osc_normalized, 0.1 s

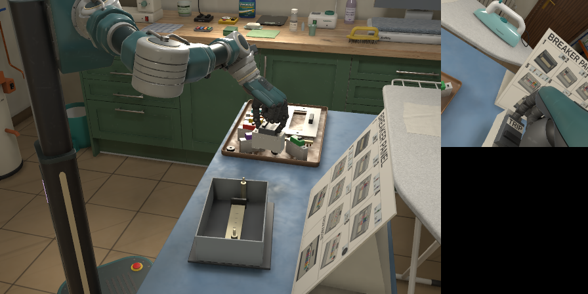R 399 -396 177, 0 0 -100, 61 -79 -1, 26, tips 15 17 124, 15 72 125, 6 45 63, -11 43 56, -22 42 51. Base. Camera -200 -1265 695, 41 78 -48, 88 -47 -1

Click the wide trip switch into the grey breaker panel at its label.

[-0.141, -0.099, -0.005, 0.001, 0.000, 0.074, 0.78, 0.000, 0.000, 0.000, 0.000, 0.000, 0.000, 0.000, 0.000, 0.000, 0.000, 0.000, 0.000, 0.000, 0.000, 0.000, 0.000, 0.000, 0.000]
